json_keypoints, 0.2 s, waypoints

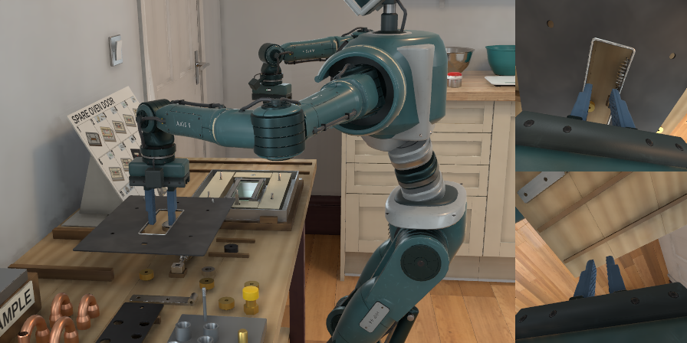R 424 -325 127, 0 -1 -100, 100 -7 0, 18. L 403 428 93, 1 0 -100, -98 -21 -1, 29. Base. Camera -224 1559 558, 33 -90 -28, -94 -34 -2
{"right": {"points": [423.7, -324.3, 246.6, 405.2, -323.6, 126.5, 443.1, -326.4, 126.7]}, "left": {"points": [401.4, 427.8, 212.8, 378.6, 422.9, 92.5, 426.9, 433.1, 93.1]}, "base": [0.0, 0.0, 0.000]}

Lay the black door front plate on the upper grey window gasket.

{"right": {"points": [422.9, -325.2, 246.5, 404.6, -324.4, 126.4, 442.4, -327.2, 126.6]}, "left": {"points": [364.7, 394.0, 220.9, 332.4, 386.4, 100.6, 399.1, 400.2, 101.1]}}
